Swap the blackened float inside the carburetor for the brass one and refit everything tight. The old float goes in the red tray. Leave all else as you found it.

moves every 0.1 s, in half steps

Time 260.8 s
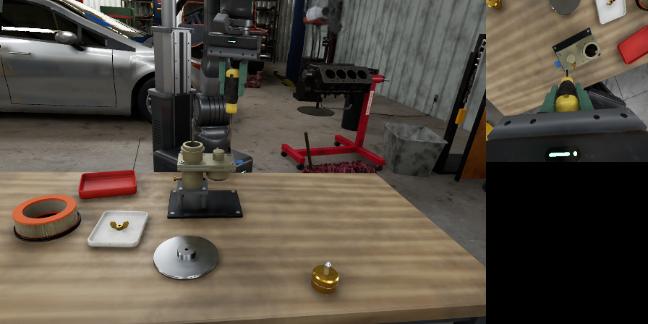C522 R498538448500600500405500532031e483463538

R499500503500614500500
R499500503500614500500
R500498504500616500500
R500500504500608500500
R501506502500568500500
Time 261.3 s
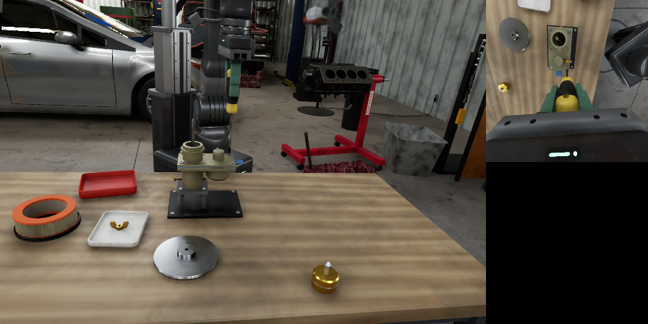C522 R498538448500600500481500598031e483463538

R501512502
hold
R499506503500500500500
R501506502
hold
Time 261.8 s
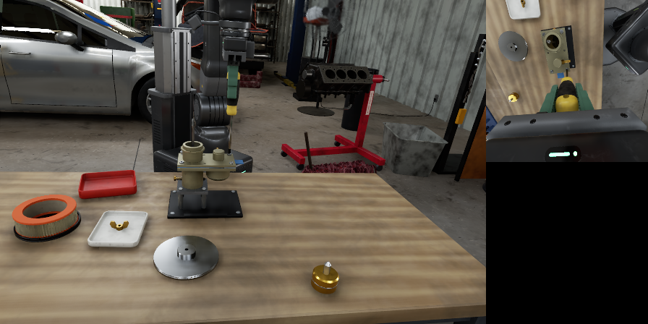C522 R498539448500600499492501600031e483463538

R501506502501492502500
R500506500500452500500
R500504500502408499500
R500504500503388501500
R502506499501382502500
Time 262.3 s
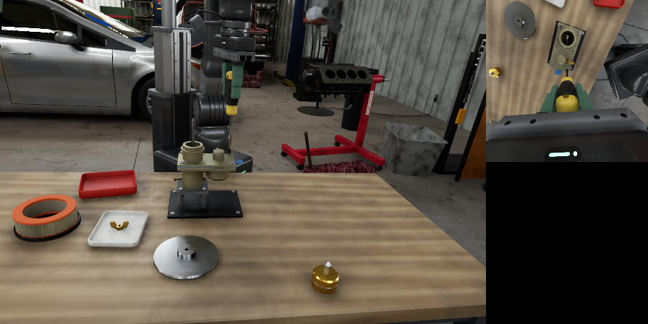C522 R498539448500600499441501581031e483463538

R500506500501382502500
R500506500501382502500
R500504500501382502500
R502504499501382502500
R503506501501384502500
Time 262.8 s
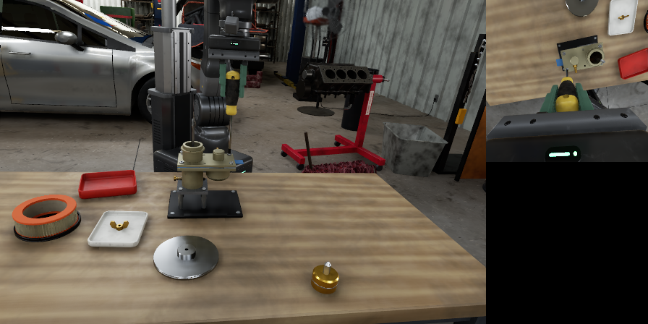C522 R498539448501600499400501498031e483463538

R501506502501384502500
R501506502501382502500
R501506502501382502500
R501504502499382503500
R499504503499382503500
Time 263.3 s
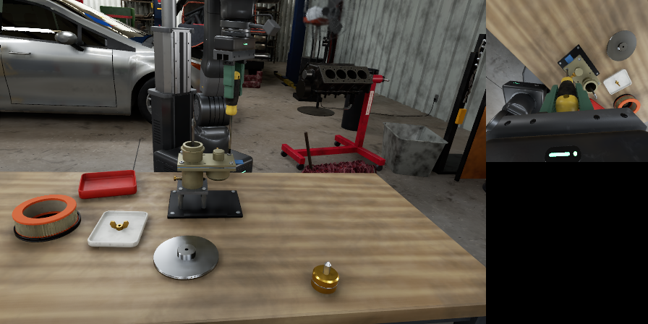C522 R499539448501600500464500407031e483463537

R499506503498382501500
R499506503498382501500
R499506503499384503500
R500506500499384503500
R498504501500382500500
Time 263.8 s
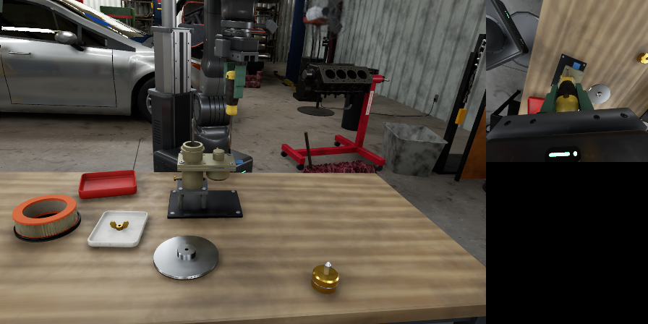C522 R499539449500600500564500423031e483463538

R498504501500382500500
R498506501498382501500
R498504501498390501500
R498498501500430500500
R500492500500480500500
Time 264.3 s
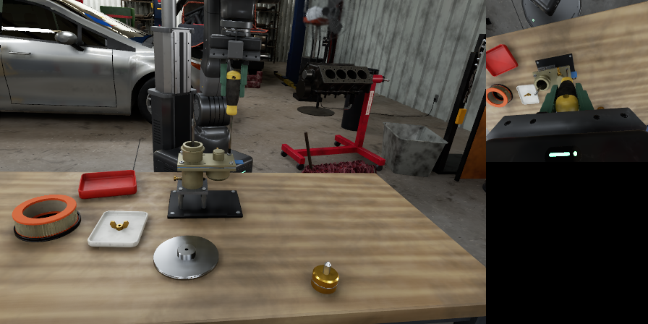C522 R499539449500600500600500503031e483463538

R500490500498542501500
R503494501498590501500
R503498501500610500500
R502500499500614500500
R499500498500616500500
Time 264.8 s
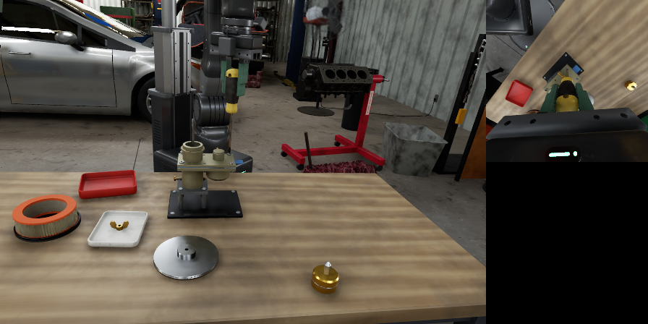C522 R499538448500600500578500437031e483463538

R500498500500616500500
R500498500500614500500
R500500500500614500500
R499500498500616500500
R500498500500616500500
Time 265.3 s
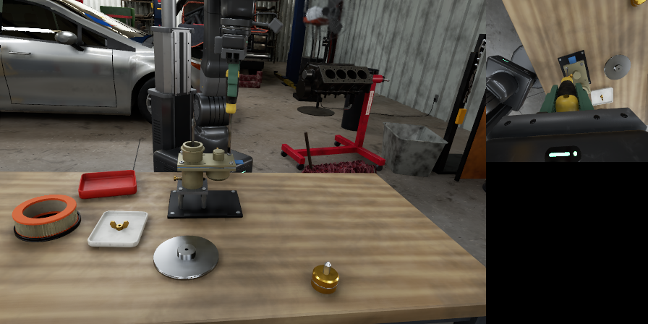C522 R499538448500600500482500402031e483463538

R500498500500614500500
R498500501500614500500
R498500501500616500500
R498498501500616500500
R499498503500616500500
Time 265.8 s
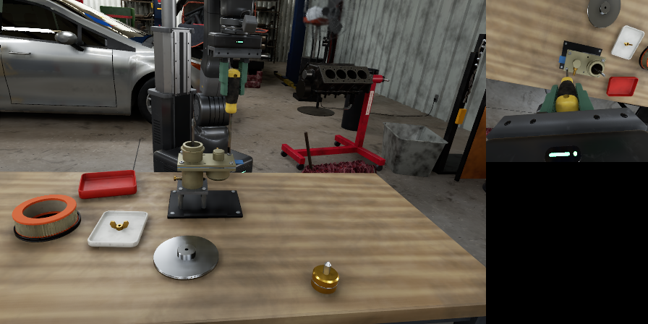C522 R498537448500600500405500469031e483463538

R499500503500614500500
R499500503500614500500
R499498503500616500500
R499498503500616500500
R499498503500614500500
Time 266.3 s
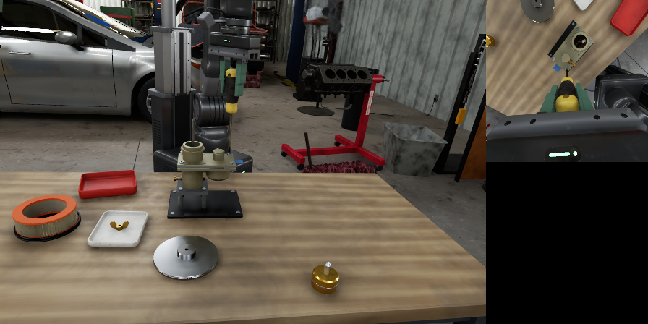C522 R498537448500600500427500569031e483463538

R500500504500614500500
R500500504500608500500
R501506502500568500500
R501512502500526500500
hold
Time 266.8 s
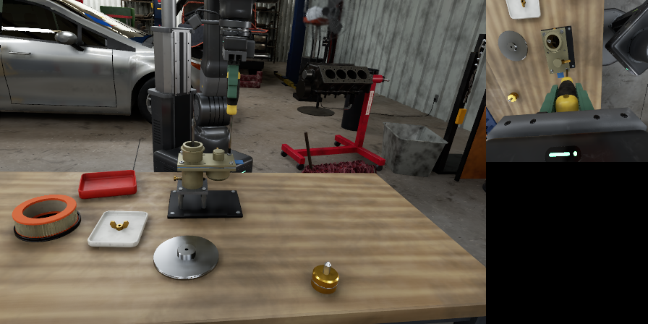C522 R498538448500600500491500600031e483463538

hold
hold
R500506500500452500500
R500504500500404500500
R502504499501384502500
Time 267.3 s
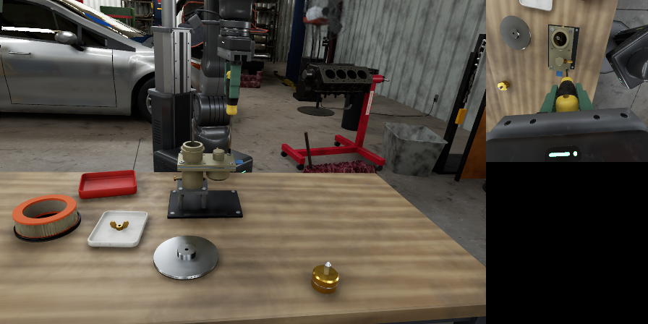C522 R498539448500600499470501595031e483463538

R502506499501382502500
R500506500501382502500
R500506500501382502500
R500504500501382502500
R502504499501382502500
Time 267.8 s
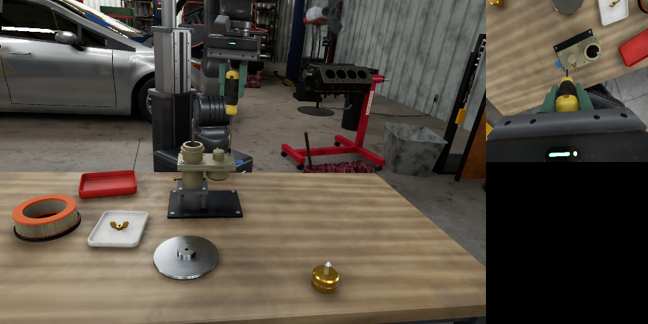C522 R498539448501600499400501508031e483463538

R500506500501384502500
R501506502501384502500
R501506502499382503500
R501506502499382503500
R501506502499382503500
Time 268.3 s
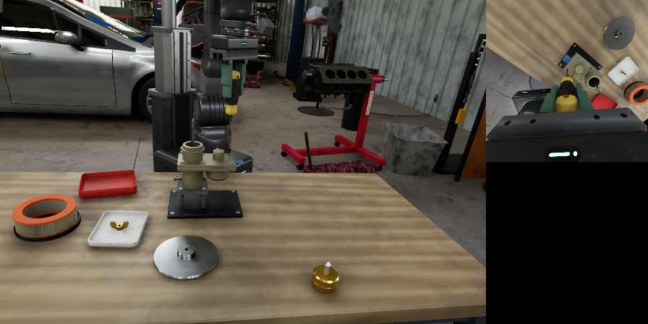C522 R499539448501600500436500423031e483463538

R501504502499382503500
R501506502499382503500
R498506501501382502500
R498506501500382500500
R499506503498382501500
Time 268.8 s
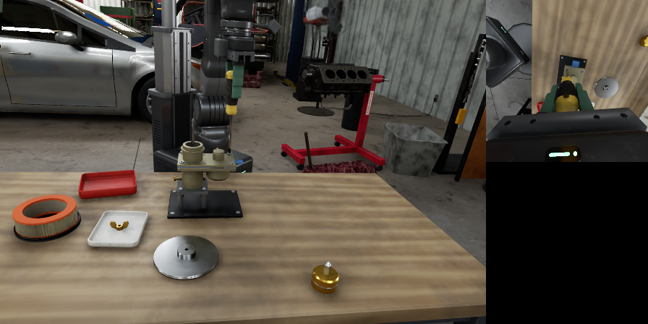C522 R499538448501600501547500412031e483463537

R499506503498384501500
R498504501498384501500
R498506501500382500500
R498504501498390501500
R500498500498430501500
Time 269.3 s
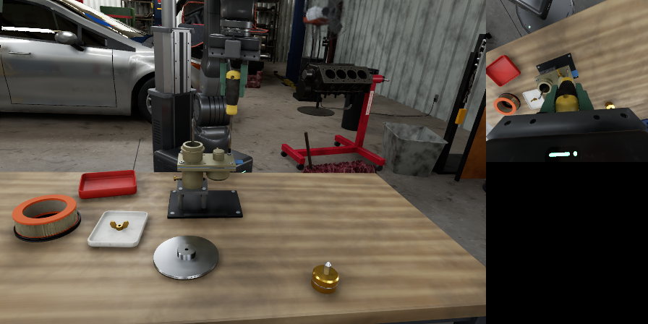C522 R499538449500600500600500496031e483463538

R500492500500480500500
R500490500500542500500
R502494499498590501500
R502498499498610501500
R502500499500614500500
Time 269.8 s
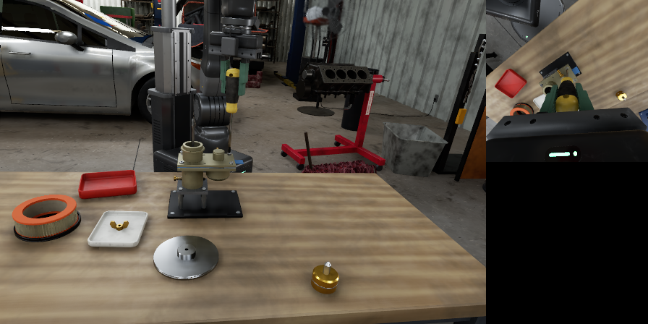C522 R499537448500600500593500464031e483463538

R500500500500614500500
R500498500500614500500
R500498500500616500500
R500500500500616500500
R500500500500616500500
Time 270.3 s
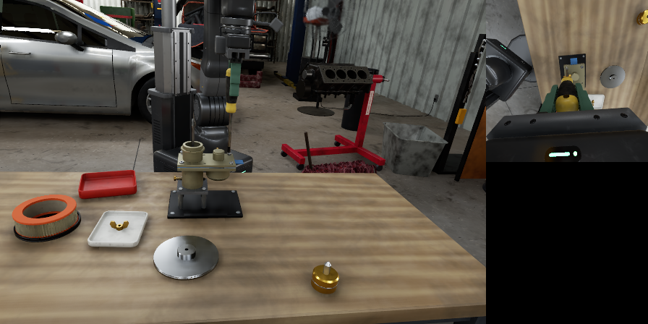C522 R499537448500600500503500400031e483463538

R500498500500614500500
R500498500500614500500
R498500501500616500500
R498500501500616500500
R498498501500614500500
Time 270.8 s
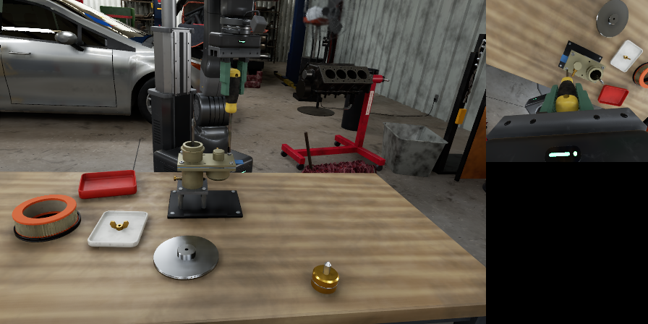C522 R499537448500600500414500450031e483463538

R498498501500614500500
R499500503500616500500
R499500503500616500500
R499498503500614500500
R499498503500614500500
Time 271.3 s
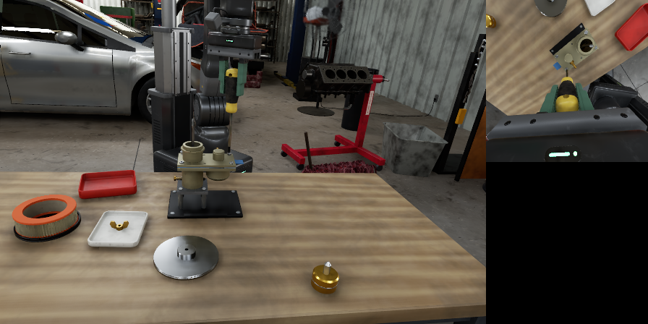C522 R498537448500600500414500551031e483463538

R500498504500616500500
R500500504500616500500
R500500504498608501500
R501506502498568501500
R501512502
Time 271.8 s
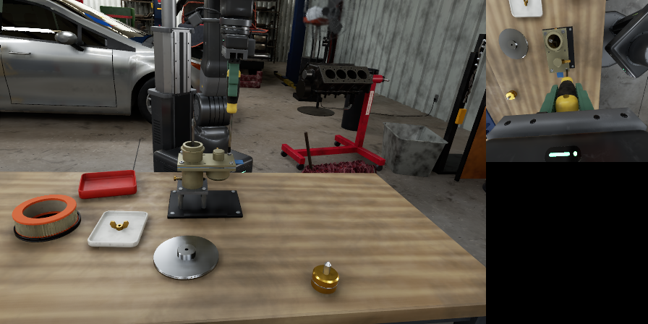C522 R498538448500600500490500599031e483463538

R500510500500504500500
hold
hold
R500506500500452500500
R500504500500404500500
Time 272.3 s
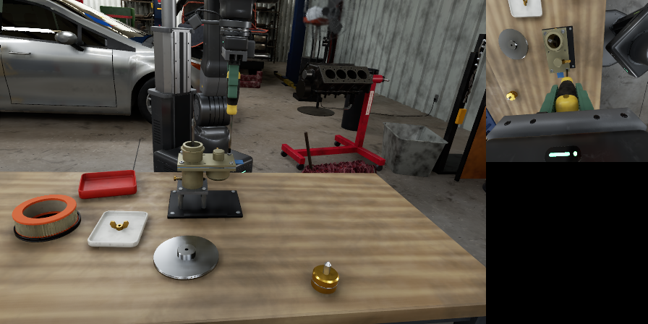C522 R498538448500600499479501598031e483463538

R500504500500384500500
R502506499501382502500
R502506499501382502500
R502504499501384502500
R500504500501384502500
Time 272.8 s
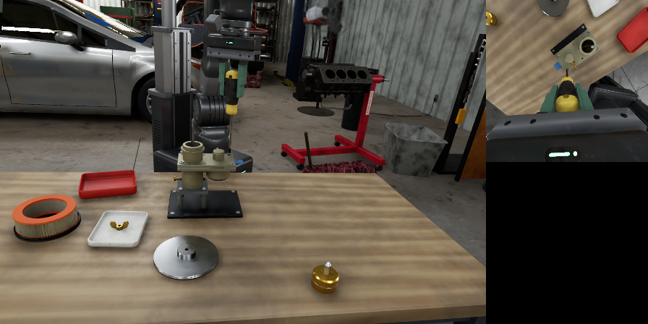C522 R498538448501600499405501530031e483463538

R500504500501382502500
R501504502501382502500
R501506502501382502500
R501506502499382503500
R501504502499382503500
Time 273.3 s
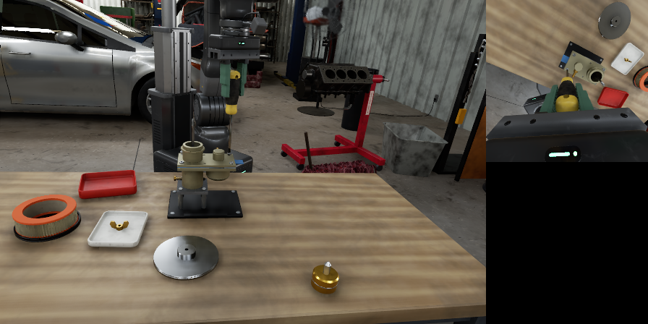C522 R499538448501600500428501430031e483463538

R501504502499382503500
R501504502501384502500
R501506502499384503500
R499506503499382503500
R498506501498382501500
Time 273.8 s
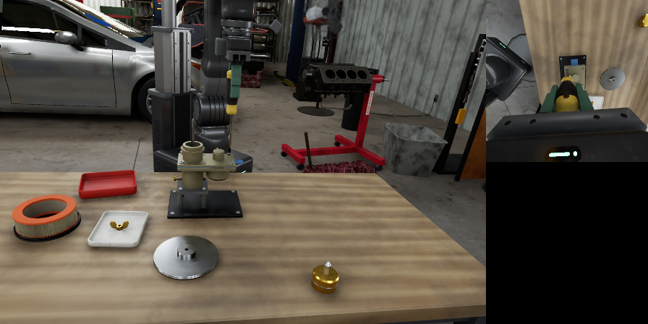C522 R499538448500600500527500404031e483463538

R498504501500382500500
R498504501498382501500
R499504503498382501500
R498506501498384501500
R498504501500392500500
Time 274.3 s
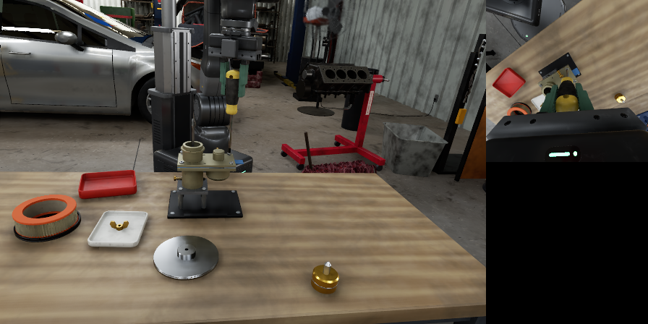C522 R499538449500600500597500477031e483463538

R500498500500430500500
R500492500500480500500
R500490500498542501500
R502494499498590501500
R503498501500610500500
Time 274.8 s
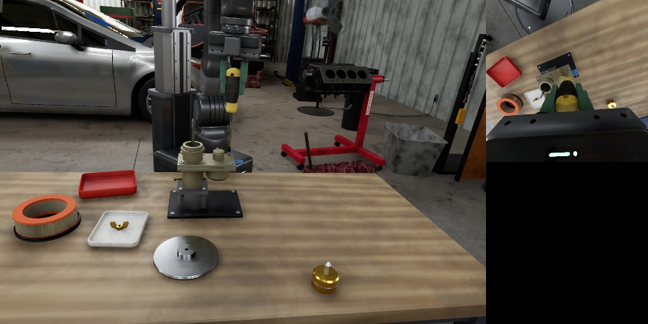C522 R499537449500600500597500474031e483463538

R502500499500614500500
R500500500500614500500
R500498500500614500500
R500498500500616500500
R500500500500616500500
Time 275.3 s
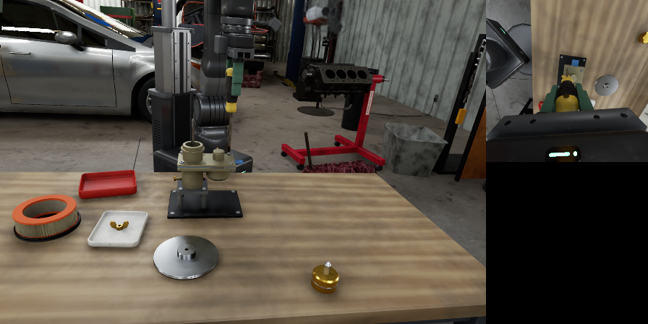C522 R499537448500600500524500403031e483463538

R500500500500614500500
R500500500500614500500
R500498500500616500500
R498498501500616500500
R498498501500616500500
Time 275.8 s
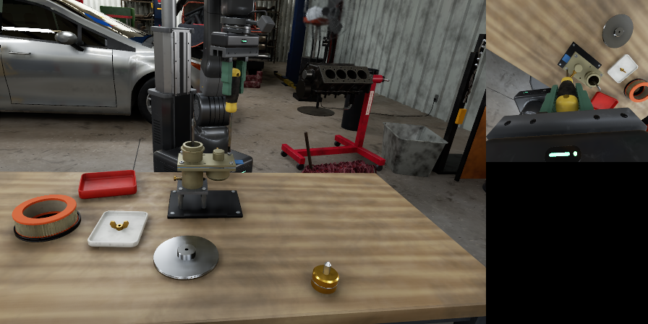C522 R499537448500600500426500432031e483463538

R498500501500614500500
R498500501500614500500
R498500501500616500500
R499498503500616500500
R499498503500614500500
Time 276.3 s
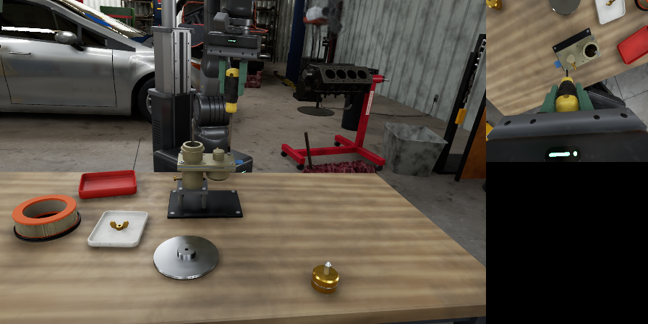C522 R498537448500600500405500532031e483463538

R500498504500614500500
R500500504500616500500
R500500504500616500500
R501500502500608500500
R501506502498568501500
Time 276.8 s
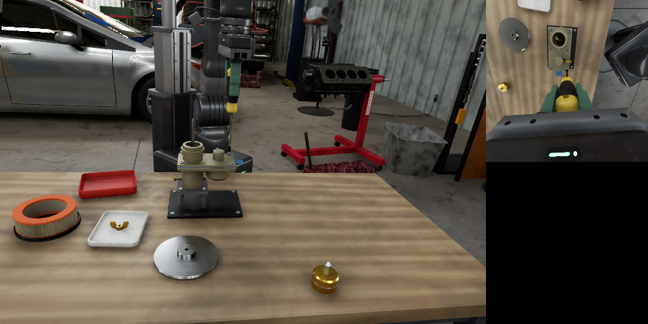C522 R498537448500600500472500596031e483463538

R501512502
R499508503500504500500
hold
hold
hold
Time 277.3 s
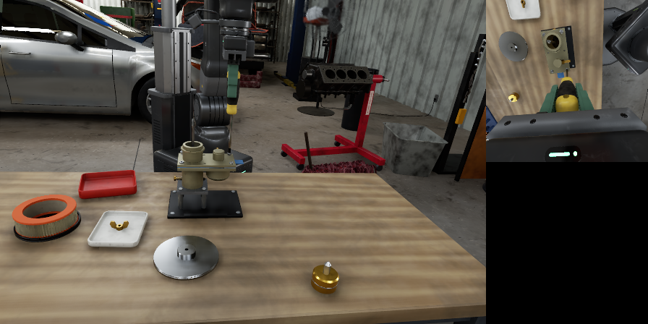C522 R498538448500600499492501600031e483463538

R501506502500452500500
R500504500500404500500
R502504499501384502500
R502506499503382501500
R502506499501382502500
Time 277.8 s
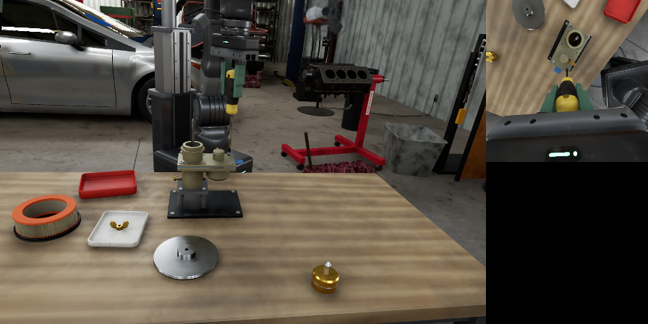C522 R498538448500600499433501574031e483463538

R500506500501382502500
R500504500501382502500
R500504500501384502500
R501506502501384502500
R501506502501382502500
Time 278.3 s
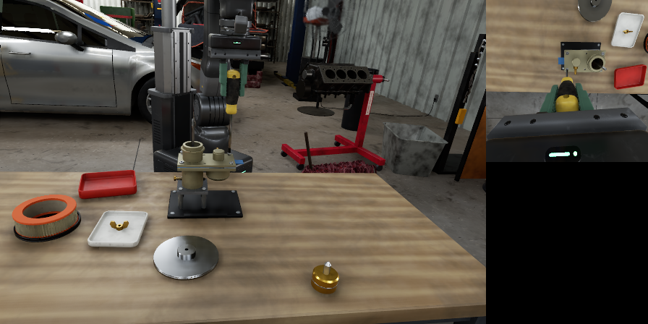C522 R499538448501600499406501467031e483463538

R501506502501382502500
R501506502501382502500
R501506502499382503500
R501506502499382503500
R501506502499382503500
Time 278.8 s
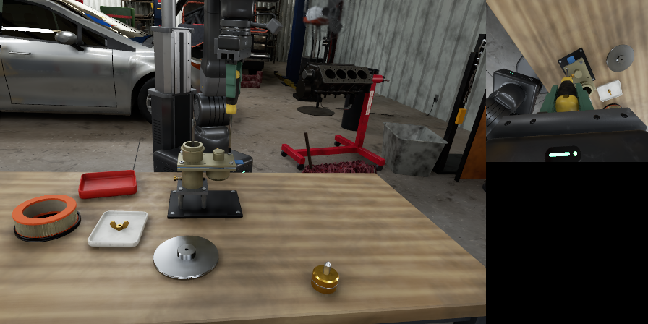C522 R499538448501600500484500401031e483463538

R499506503499382503500
R499506503498382501500
R498506501498384501500
R498506501498384501500
R498504501498382501500
